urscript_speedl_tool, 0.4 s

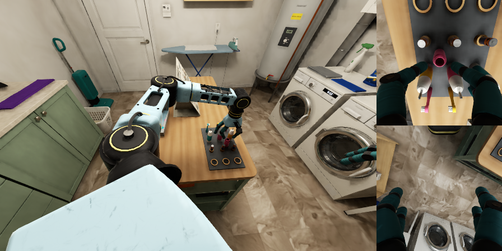R 474 308 122, 0 100 0, -52 0 86, 112, tips 19 -66 131, 19 66 131, -19 66 131, -19 -66 131. L 211 511 437, 0 100 0, -100 0 -5, 35, tips 19 26 131, 19 -26 131, -19 -64 131, -19 63 131. Base. Head 59 45. Camera 595, 0 71 70, 100 0 0

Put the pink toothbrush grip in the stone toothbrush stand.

speedl(in_tool([0.000, 0.000, 0.000, 0.00, 0.00, 0.00]), a=5) # right
rq_move(0) # right
set_thumb([0.000, 0.000, 0.000]) # right
set_index([0.000, 0.000, 0.000]) # right
set_middle([0.000, 0.000, 0.000]) # right
set_ring([0.000, 0.000, 0.000]) # right
speedl(in_tool([0.002, -0.001, 0.050, 0.00, 0.00, 0.00]), a=5) # left
rq_move(175) # left
set_thumb([0.000, 0.000, 0.000]) # left
set_index([0.000, 0.000, 0.000]) # left
set_middle([0.000, 0.000, 0.000]) # left
set_ring([0.000, 0.000, 0.000]) # left
set_base([0.000, 0.000, 0.000])
set_head([0.00, 0.00])
